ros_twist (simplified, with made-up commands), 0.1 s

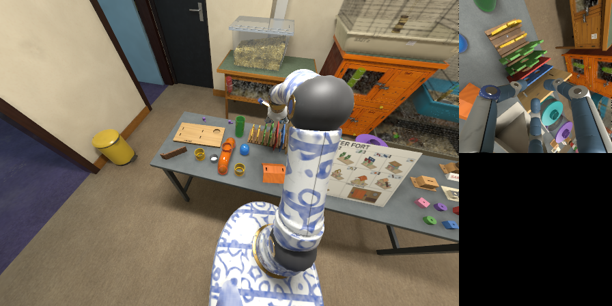R 633 -46 236, 46 -23 -86, 31 -86 40, 33, tips 0 -24 147, 21 12 147, -21 12 146. Base. Camera 12 156 784, 58 4 -81, 7 -100 0

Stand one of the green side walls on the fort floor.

twist: {linear: {x: 0.089, y: 0.046, z: -0.061}, angular: {x: 0.80, y: -0.21, z: -0.98}}
gripper: {position: 0.033}
thumb: {thumb_x: 0.000, thumb_y: 0.000, thumb_z: 0.000}
index: {index_x: 0.000, index_y: 0.000, index_z: 0.000}
middle: {middle_x: 0.000, middle_y: 0.000, middle_z: 0.000}
cmd_vel: {linear: {x: 0.000, y: 0.000}, angular: {z: 0.00}}
